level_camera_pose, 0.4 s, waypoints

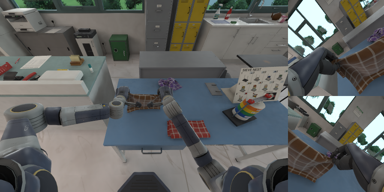R 116 528 479, 0 87 50, 0 -50 87, 0, tips 20 51 120, 32 59 126, 5 55 124, -13 51 122, -28 53 109. L -113 529 479, 0 87 50, 0 50 -87, 0, tips 19 -47 122, 23 -59 127, 5 -50 124, -12 -48 122, -28 -50 110. Base. Head 0 48. Camera 1540, 0 75 67, 100 0 0
R529632370500587550500450587000t500500500i500500500m500500500r500500500l500500500 L472632370500587550500550413000t500500500i500500500m500500500r500500500l500500500 B500500500 E500500

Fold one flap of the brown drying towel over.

R529634355500590543500457590000t501524485i487478490m500492496 L472634356500591542500542409000t501471483i497526489m500506497r500499500
